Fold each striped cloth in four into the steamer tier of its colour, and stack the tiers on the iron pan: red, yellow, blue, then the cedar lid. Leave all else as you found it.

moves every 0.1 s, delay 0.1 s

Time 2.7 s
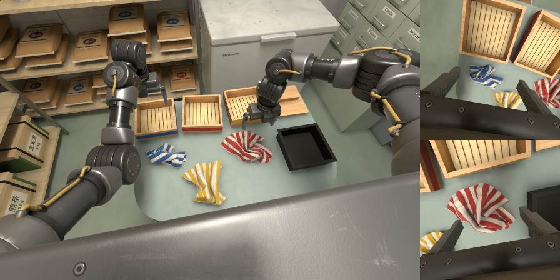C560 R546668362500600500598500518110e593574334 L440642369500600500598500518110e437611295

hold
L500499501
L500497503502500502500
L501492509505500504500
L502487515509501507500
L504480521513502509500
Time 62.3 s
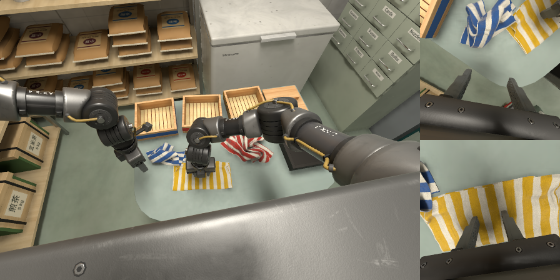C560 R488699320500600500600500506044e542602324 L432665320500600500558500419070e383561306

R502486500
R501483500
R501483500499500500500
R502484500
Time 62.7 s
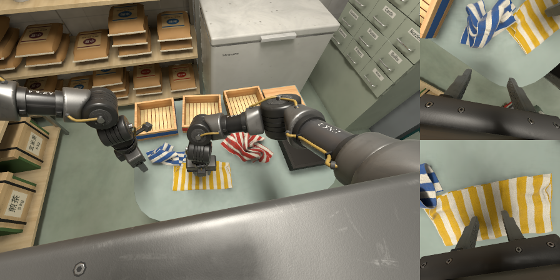C560 R488693320500600500600500505044e544600326 L432665320500600500558500419070e383561306

R505487500
R510490500
R516492501
R521492500e523501502
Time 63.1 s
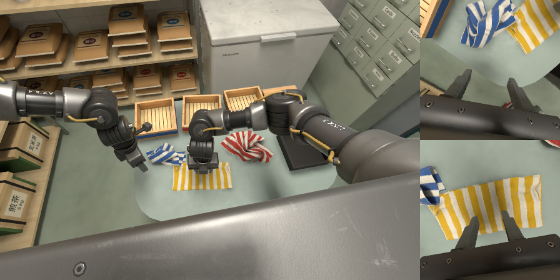C560 R492689320500600500600500505044e548599328 L432665320500600500558500419070e384561306

R526492500500499500500e529503501
R529493500e532503500
R532494500500499500500e533501500
R532495500500499500500e532498501
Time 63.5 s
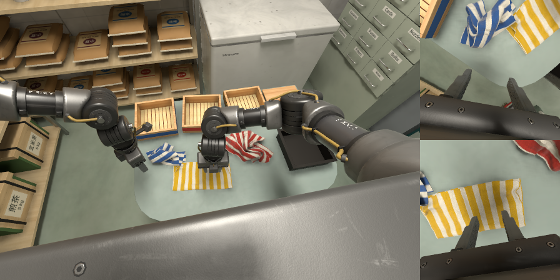C560 R502686320500600500600500506044e559599328 L432665320500600500558500419070e383561306

R530495499
R527496500500499500500
R522496500
R517497500e515492503
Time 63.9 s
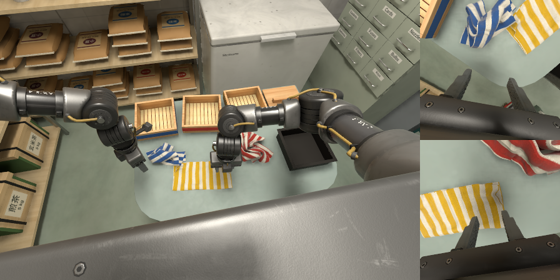C560 R513684320500600500600500507044e570598328 L432665320500600500558500419070e383561306

R510498500
hold
hold
hold
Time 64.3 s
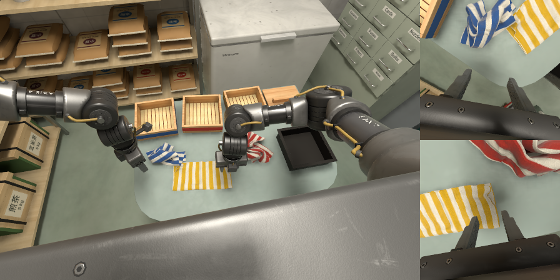C560 R515684320500600500600500507044e572596329 L432665320500600500558500419070e384561306

R500504500
R500509500500500500497
R501514500500499501500
R501516500
R501518500
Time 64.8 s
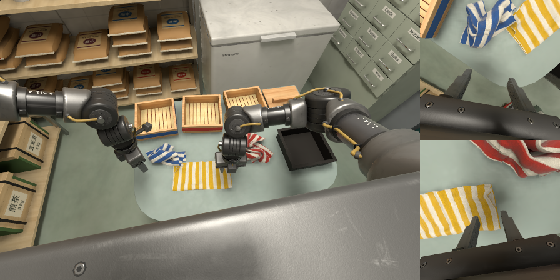C560 R515687320499600500600501508041e573599327 L432665320500600500558500419070e383561306

R500518500500500501500
R501517499500499502500
R501516499
R501513500
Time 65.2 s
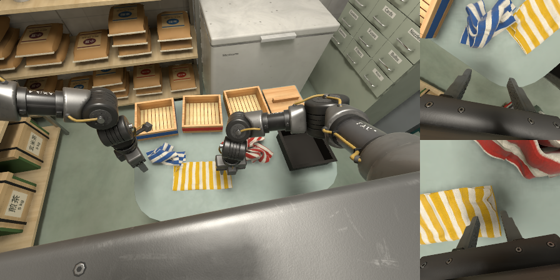C560 R516694320498600499600502509041e574602325 L432665320500600500558500419070e384561306

R500511500
R500506500
hold
hold
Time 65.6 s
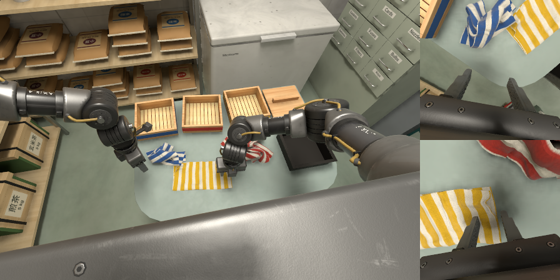C560 R516698320497600499600503509041e574603324 L432665320500600500558500419070e383561306

hold
R500500500
R500501500
R500502500
R500503500
R500503500
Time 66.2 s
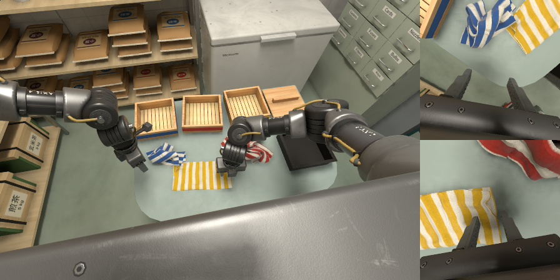C560 R516698320497600500600503509041e574604324 L432665320500600500558500419070e383561306

R500503499
R500503499
R500503500
R499502500500500501493
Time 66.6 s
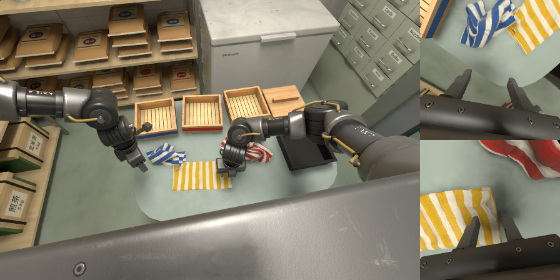C560 R515699320497600500600503509041e574604323 L432665320500600500558500419070e383561306

R498502500
R498502500500500500491
R498502499
R498502499500500499490
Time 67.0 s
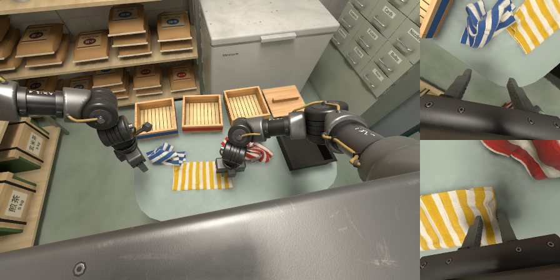C560 R515699320496600500600504509029e573604323 L432665320500600500558500419070e383561306

R497502499500500500490
R497502500500500500497
R497503500
R497502499500500499493
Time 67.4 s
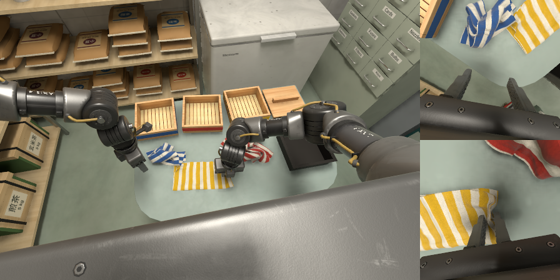C560 R513699320496600500599504509016e572605323 L432665320500600500558500419070e383561306

R497502499
R497502499500500499497
R497503499
R497502499
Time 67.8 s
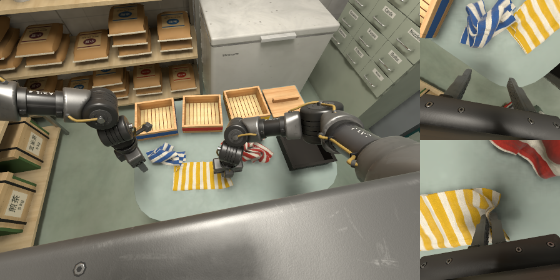C560 R512699320497600500600503509007e571605323 L432665320500600500558500419070e384561306

R497502499
hold
R498502500
hold
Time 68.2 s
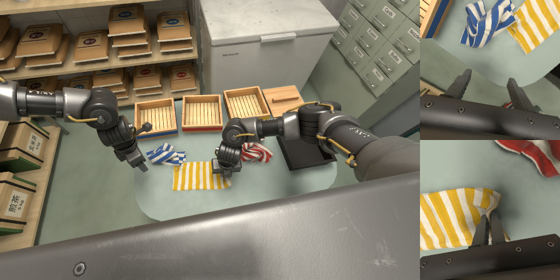C560 R511699320497600500600503509007e570605323 L432665320500600500558500419070e383561306

R500503500
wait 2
R501502500
R501501500
R501500500500501499500
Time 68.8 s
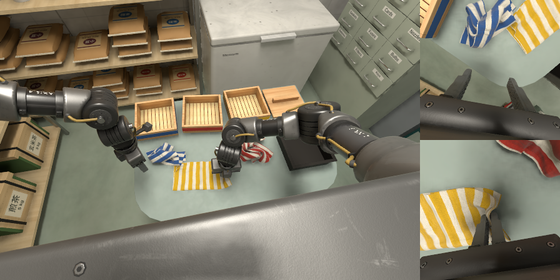C560 R511699320497600500600503509006e570605323 L432665320500600500558500419070e383561306

R501499500
R500496500
R499492500500500499495
R498488500500499499500
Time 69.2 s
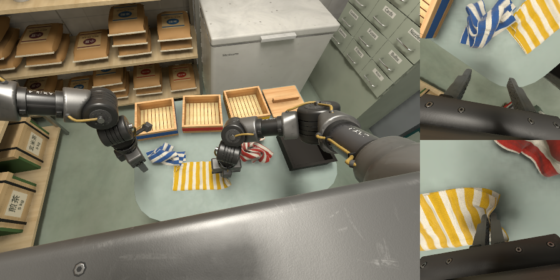C560 R511698320498600500600502508005e569605323 L432665320500600500558500419070e383561306

R496484499500498499500
R495481500500498499500
R494479500500498499500
R494477500500497499500
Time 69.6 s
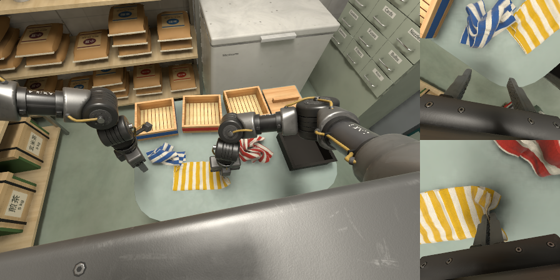C560 R509691320499600500599501511003e567602326 L432665320500600500558500419070e383561306

R494475500e491482513
R495474500500497500500e490477516
R495474500500497500500e493483511
R495476500499496500500e497499501
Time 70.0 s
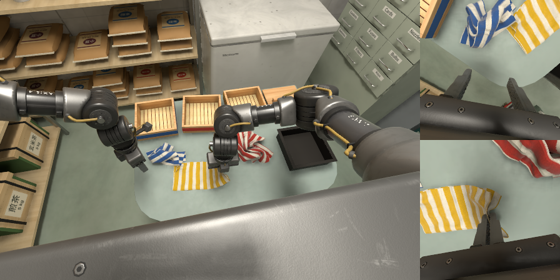C560 R507681320499600500599501515003e564595331 L432665320500600500558500419070e384561306

R495479501499496500500e498502499
R498487501
R499494501
hold
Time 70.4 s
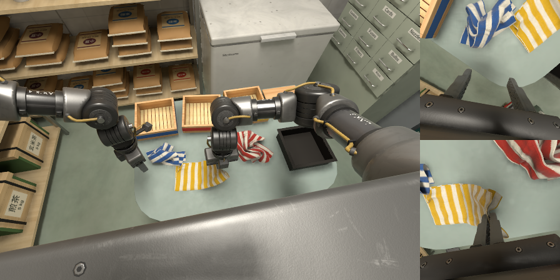C560 R506676320499600499598501518003e564595331 L432665320500600500558500419070e383561306

hold
hold
hold
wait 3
R500495501500497500500
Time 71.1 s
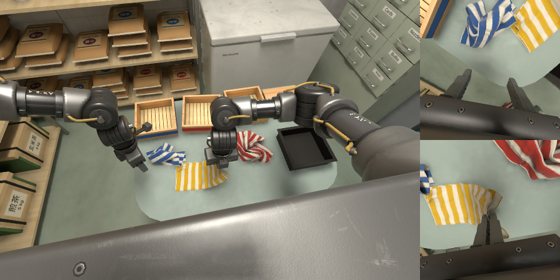C560 R506676320499600499598501518003e564595331 L432665320500600500558500419070e383561306

R499489502500494500500e497488507
R498484504500490500500e494479512
R496482504500488500500e493472515
R496480504500487500500e491469515
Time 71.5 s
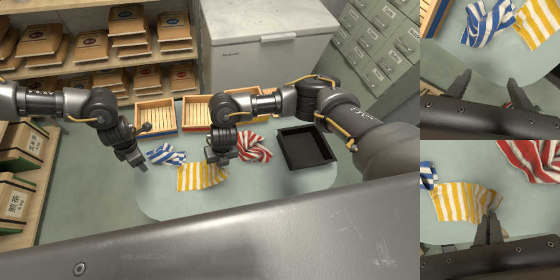C560 R505671321499600500596501529003e562589334 L432665320500600500558500419070e383561306

R496478504500487500500e491468514
R497476505500486499500e490466514
R496476506500485500500e490465513
R496475506500486500500e490463512
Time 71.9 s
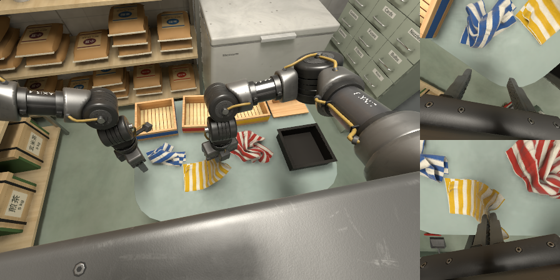C560 R504662323500600500589500546003e559576340 L432665320500600500558500419070e383561306

R496475506500487500500e491463510
R497474507500488500500e492460509
R497475507500490500500e491462507
R497476508500493500500e493462506
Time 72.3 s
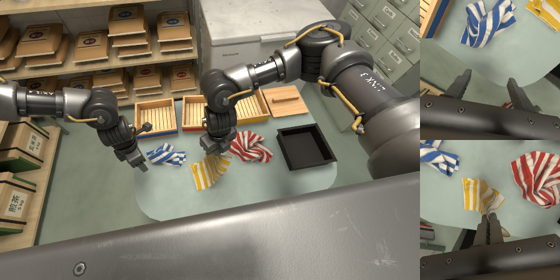C560 R503653326500600500581500559003e556562343 L432665320500600500558500419070e384561306

R497477509500495500500e494465504
R500477511e500468503
R502477514e505475502
R507476518
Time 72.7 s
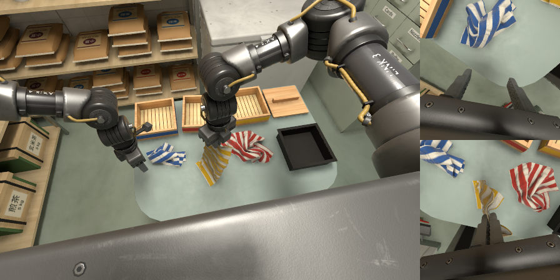C560 R502644330500600500578500563003e555549344 L432665320500600500558500419070e384561306

R510475521500501500500
R514475524500502500500
R517476526
R519477528500502499500e522477499
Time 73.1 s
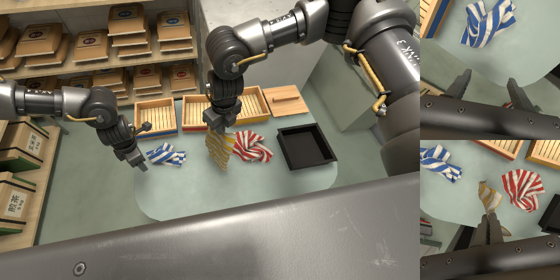C560 R507634338500600500579500561003e562542344 L432664320500600500558500419070e383560306

R520478529500502499500e517471497
R520480530500502500500e517472496
R521483530500502500500
R520486529500503500500 L500499500
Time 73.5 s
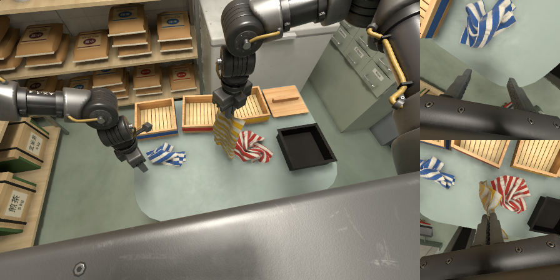C560 R514627349500600500581500559003e570533343 L432665320500600500558500419070e384561306

R519489528500503500500
R518493527500503500500
R517495526500503500500
R517497526500504500500
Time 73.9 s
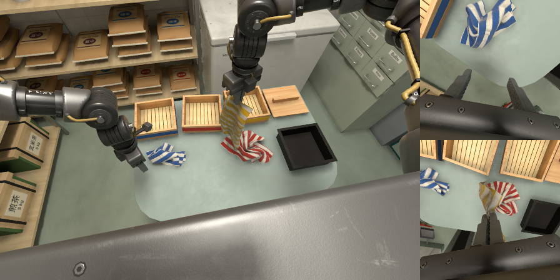C560 R521624360500600499583500556003e574531342 L432665320500600500558500419070e383561306

R517497527501505500500
R518497528501505500500
R519497529501506499500
R519497530500506499500
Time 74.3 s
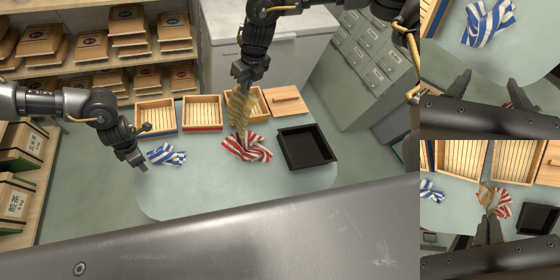C560 R528623370500600500587500550003e577531342 L432665320500600500558500419070e383561306

R519497530500507500500e499498500
R519498530500507500500e498498500
R519498530501508500500
R519498529501508500500
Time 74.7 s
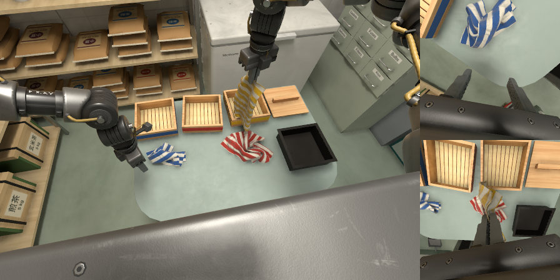C560 R535622382500600500591500542003e576531342 L432665320500600500558500419070e383561306

R519498528501508500500
R518498527500507500500
R517498526500507500500
R516498526500507500500
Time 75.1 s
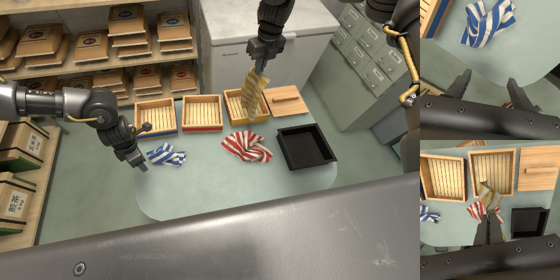C560 R542621392500600500594500533003e573533343 L432665320500600500558500419070e383561306

R515499524501507499500
R514499522501506499500
R514499521500506499500
R512499518500506500500
